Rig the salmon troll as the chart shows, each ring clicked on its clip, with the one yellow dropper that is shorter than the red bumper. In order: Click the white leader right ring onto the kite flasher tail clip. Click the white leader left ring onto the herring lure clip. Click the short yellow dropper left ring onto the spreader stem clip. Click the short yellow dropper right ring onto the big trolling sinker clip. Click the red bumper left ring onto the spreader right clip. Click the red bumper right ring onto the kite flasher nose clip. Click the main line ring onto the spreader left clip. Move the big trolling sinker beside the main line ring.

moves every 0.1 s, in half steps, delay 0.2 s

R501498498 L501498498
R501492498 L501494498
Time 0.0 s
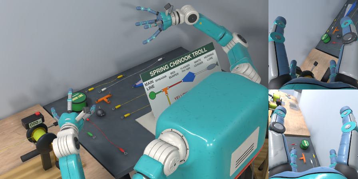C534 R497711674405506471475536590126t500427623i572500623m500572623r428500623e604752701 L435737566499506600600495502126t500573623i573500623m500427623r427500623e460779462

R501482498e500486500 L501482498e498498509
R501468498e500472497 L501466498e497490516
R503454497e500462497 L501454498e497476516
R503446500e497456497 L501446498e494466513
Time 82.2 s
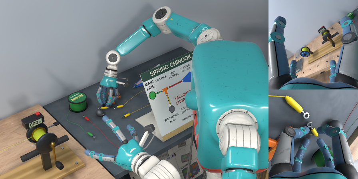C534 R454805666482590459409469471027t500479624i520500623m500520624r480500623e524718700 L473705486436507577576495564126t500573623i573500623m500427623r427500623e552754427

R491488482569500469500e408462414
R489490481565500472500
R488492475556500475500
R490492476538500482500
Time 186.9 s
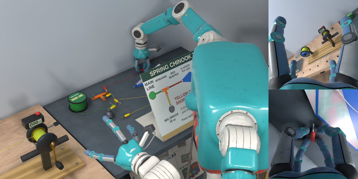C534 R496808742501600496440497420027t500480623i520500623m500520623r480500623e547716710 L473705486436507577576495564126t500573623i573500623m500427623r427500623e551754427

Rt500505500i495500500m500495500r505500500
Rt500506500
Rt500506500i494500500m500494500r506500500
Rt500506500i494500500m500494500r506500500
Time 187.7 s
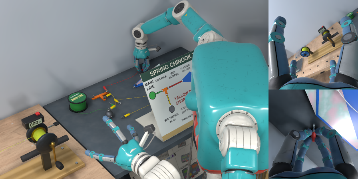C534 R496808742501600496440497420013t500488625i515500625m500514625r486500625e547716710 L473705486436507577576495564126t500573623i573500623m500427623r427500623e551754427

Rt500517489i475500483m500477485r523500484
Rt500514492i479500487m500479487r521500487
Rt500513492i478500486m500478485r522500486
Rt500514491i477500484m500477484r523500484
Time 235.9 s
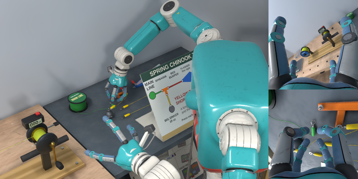C534 R463802670475596484595521476026t500480623i520500623m500520623r480500623e532713705 L473705486436507577576495564126t500573623i573500623m500427623r427500623e552754427

R501516491
R503510488499500502500
R506506487
R506506492
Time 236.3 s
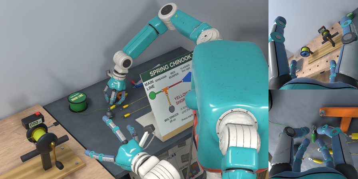C534 R462807669474595483595521477026t500480623i520500623m500520623r480500623e531716704 L473705486436507577576495564126t500573623i573500623m500427623r427500623e552754427

R503508495m500501500
R502508497500500500500
R502508497i502500501m500503501
hold
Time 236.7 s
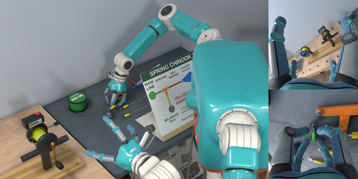C534 R462808667474595483595522477024t500480623i518500622m500518622r480500623e530717704 L473705486436506577576495564126t500573623i573500623m500427623r427500623e552754427

Ri503500501
Ri503500502m500504502
Ri504500502
Rm500505502
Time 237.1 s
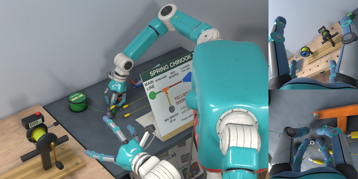C534 R462808667473595483595523477024t500480623i518500622m500518622r480500623e530717704 L473705486436506577576495564126t500573623i573500623m500427623r427500623e552754427

R501504498
R498494499i505500502
R498480499m500506502
R498464499498504499500i504500502m500504502
R499454497499514494500i499500500m500499500
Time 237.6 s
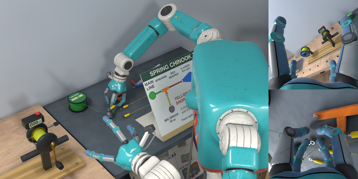C534 R462807667474595483595522477026t500480623i520500623m500520623r480500623e530717704 L473705486436506577576495564126t500573623i573500623m500427623r427500623e552754427

R499456494500532490500m500497499
R501462488499550487500i497500499
R500466478501564488500
R501472469501572488500
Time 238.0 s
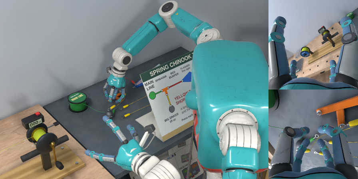C534 R462800667476596485592518466028t500480623i522500624m500522624r480500623e531713704 L473705486436506577576495564126t500573623i573500623m500427623r427500623e552754427

R501476467497574486500e470494484
R501480467494572484500e466494482
R501484467492570480500
R501486467493566478500
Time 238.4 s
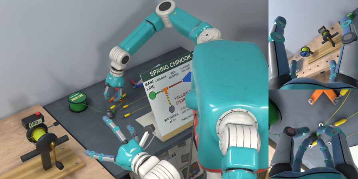C534 R462794661480598496566510425027t500480623i520500624m500520623r480500623e526711702 L473705486436507577576495564126t500573623i573500623m500427623r427500623e552754427

R500488468497558479500
R500492471500548483500
R502500479501534488500
R502504489502522494500
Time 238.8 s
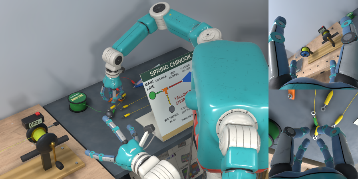C534 R462791654494600499524500403027t500480623i520500624m500520623r480500623e519712697 L473705486436507577576495564126t500573623i573500623m500427623r427500623e551754427

hold
R501498498
R501498498500500500500
hold
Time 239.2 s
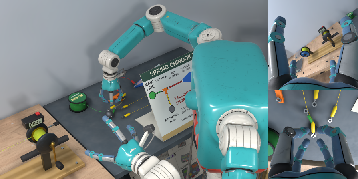C534 R462792652500600500506500400027t500480623i520500624m500520623r480500623e516713695 L473705486436507577576495564126t500573623i573500623m500427623r427500623e551754427

R500502500
R500514500500496500500
R501526498500492500500
R501528498
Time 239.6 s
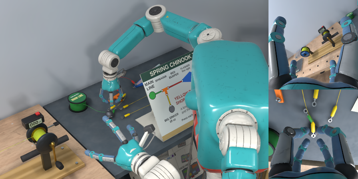C534 R462792651500600500506500400027t500480623i520500624m500520623r480500623e515713694 L473705486436507577576495564126t500573623i573500623m500427623r427500623e551754427

R500524500500498500500
R500518500
R501512498
hold
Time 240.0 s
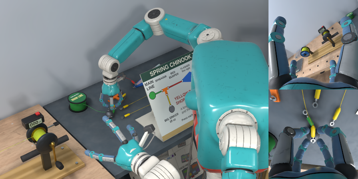C534 R462798651500600500509500400027t500480623i520500623m500520623r480500623e514717693 L473705486436507577576495564126t500573623i573500623m500427623r427500623e551754427

R502500501
Rt500501500i498500499m500498500r501500500
Rt500505500i494500499m500495500r504500500
Ri495500500m500495500
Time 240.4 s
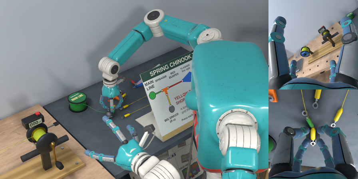C534 R462800651500600500510500400027t500480623i520500623m500520623r480500623e514718693 L473705486436507577576495564126t500573623i573500623m500427623r427500623e551754427

Rt500505500i496500500m500495500r504500500
Rt500505500i495500500m500495500r504500500
Rt500499500i495500500m500495500r504500500
Rt500499500i500500499m500499500r504500501
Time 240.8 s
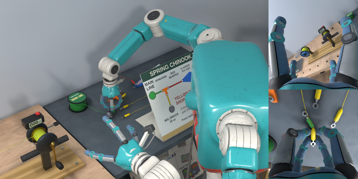C534 R462800651500600500510500400017t500485623i515500623m500515623r484500623e514718693 L473705486436507577576495564126t500573623i573500623m500427623r427500623e551754427

Rt500504499i496500498m500496498r503500499
Rt500517491i479500487m500480487r519500488
Rt500524485i468500478m500469477r529500478
Ri470500479
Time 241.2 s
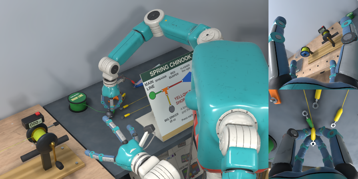C534 R462800651500600500510500400014t500486623i514500623m500513623r487500623e514718693 L473705486436507577576495564126t500573623i573500623m500427623r427500623e551754427

Rm500472479
Rt500520487i472500480m500472480
hold
hold
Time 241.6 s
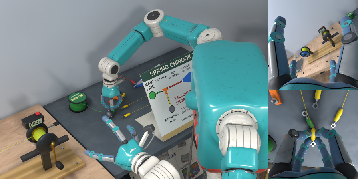C534 R462800651500600500510500400010t500488622i512500622m500511622r488500622e514718693 L473705486436507577576495564126t500573623i573500623m500427623r427500623e551754427

hold
hold
R500492500
R500488500
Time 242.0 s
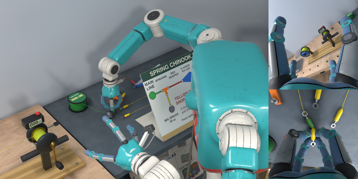C534 R462800651500600500510500400010t500488622i512500622m500511622r488500622e514718693 L473705486436507577576495564126t500573623i573500623m500427623r427500623e551754427

R501482498
R503480499
R503484499t500521486i471500478m500471478r529500478
R502490501t500524483i468500474m500468474r532500474
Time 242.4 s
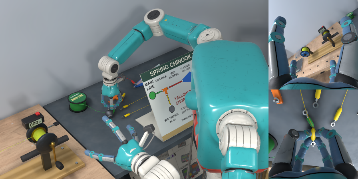C534 R462798651500600500510500400010t500488622i512500622m500511622r488500622e514717693 L473705486436507577576495564126t500573623i573500623m500427623r427500623e551754427

Rt500526481i465500470m500465470r534500470
R500494500t500527479i464500468m500464467r535500467
Rm500465468
hold
